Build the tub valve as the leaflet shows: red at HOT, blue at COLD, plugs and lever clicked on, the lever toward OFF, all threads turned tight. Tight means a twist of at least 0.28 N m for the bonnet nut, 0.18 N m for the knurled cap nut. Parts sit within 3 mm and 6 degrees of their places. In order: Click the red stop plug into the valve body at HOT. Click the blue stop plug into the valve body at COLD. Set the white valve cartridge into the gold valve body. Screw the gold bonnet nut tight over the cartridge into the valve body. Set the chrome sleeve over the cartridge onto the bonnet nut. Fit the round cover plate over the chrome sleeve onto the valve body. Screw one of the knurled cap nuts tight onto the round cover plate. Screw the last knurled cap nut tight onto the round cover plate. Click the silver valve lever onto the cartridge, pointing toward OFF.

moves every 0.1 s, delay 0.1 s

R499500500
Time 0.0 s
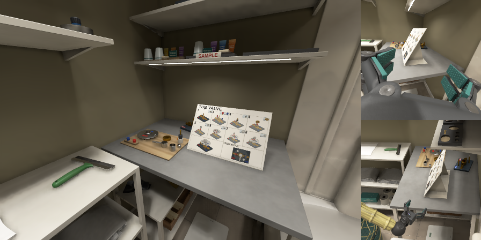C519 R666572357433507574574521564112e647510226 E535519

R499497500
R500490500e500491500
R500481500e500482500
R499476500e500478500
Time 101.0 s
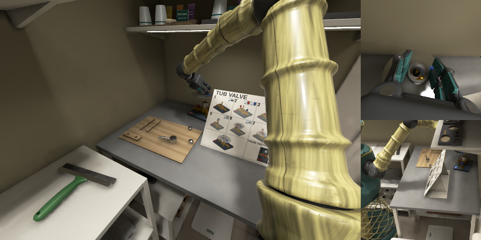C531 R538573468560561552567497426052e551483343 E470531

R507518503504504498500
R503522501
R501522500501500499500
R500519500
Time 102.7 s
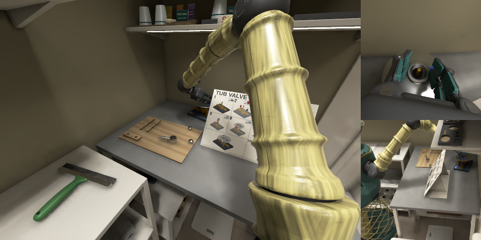C531 R541590470565555552562500422052e544489350 E470531

R499505499
R499504499
R499502499
R500501499
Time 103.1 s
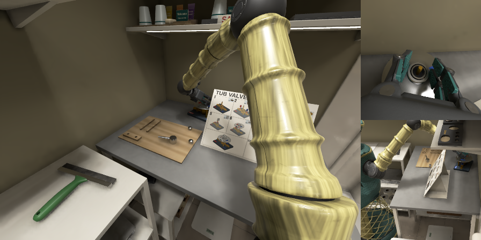C531 R541593470565555552562500422052e543490351 E470531

hold
hold
R500501500500500500513
hold
hold
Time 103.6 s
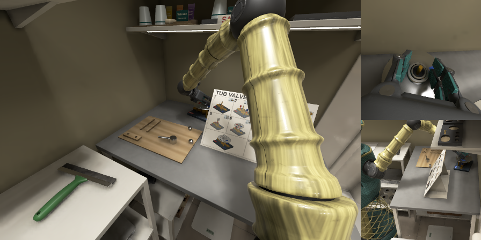C531 R542593470565555552562500422057e543491352 E470531

R499499499
R499496499
R499492499
R500486499
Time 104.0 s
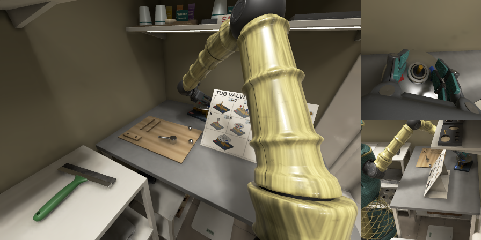C531 R541593470565555552562500422065e543490352 E470531

R499478499
R497475496498500502500
R495480491495499503500
R492490485493498505500
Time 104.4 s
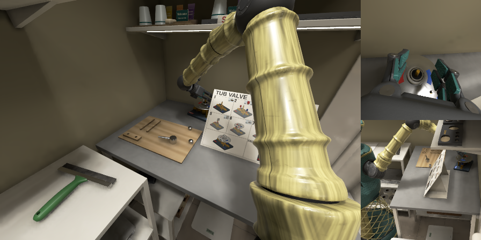C531 R541585470565556551562500422065e546487348 E470531

R487502479490497508500
R484511475488497510481
R483517472486497511500
R482520471485496511500
